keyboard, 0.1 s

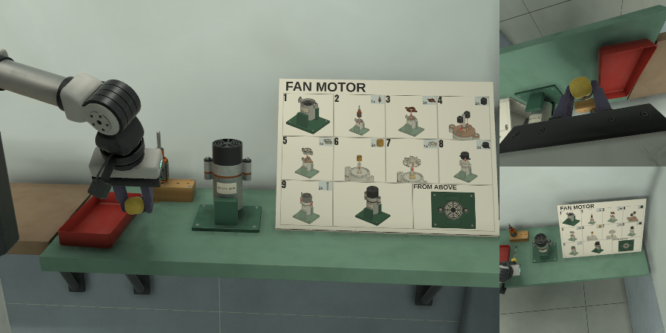R -199 393 884, 2 90 44, -100 -1 6, 32. Camera 472, 0 34 94, 100 0 0

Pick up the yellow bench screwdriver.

> d1 r17 w4 k7 x32
